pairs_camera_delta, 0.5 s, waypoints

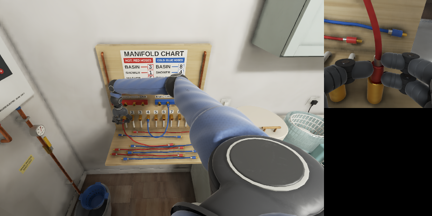R -309 113 1192, -2 65 76, -100 2 -4, 9, tips 0 -18 159, 15 13 159, -15 15 161. Base. Head -48 37. Camera 967, 0 -80 -60

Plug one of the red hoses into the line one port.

position x=-1 y=+1 z=-9 rotation rx=+0.0 ry=-0.1 rz=-0.1 grip=+21 thumb thumb_x=+0 thumb_y=-9 thumb_z=-1 index index_x=+0 index_y=+13 index_z=+1 middle middle_x=+0 middle_y=+10 middle_z=-1 | base forward=+0 left=+0 turn_left=+0.0
